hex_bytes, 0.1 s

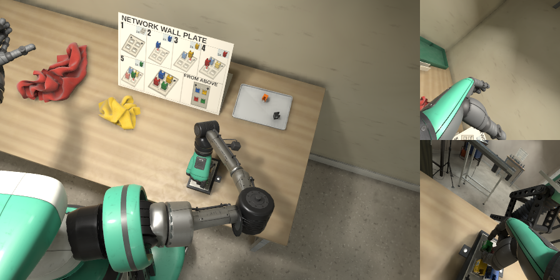R -13 1294 345, 7 100 -3, -31 -1 -95, 16, tips 15 25 124, 15 68 126, 7 44 67, -10 41 60, -22 39 55. L -480 789 576, 66 -4 75, 74 -8 -66, 96, tips 15 12 123, 21 -106 124, 4 -106 125, -13 -107 122, -28 -104 102. Base. Camera 1339, 0 93 35, 100 0 0

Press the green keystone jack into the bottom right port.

8068067D6800800800D838008008008008008008008008008007FD80D800800800800800800800800800000800800800800800800800800800800800800800800800800800800
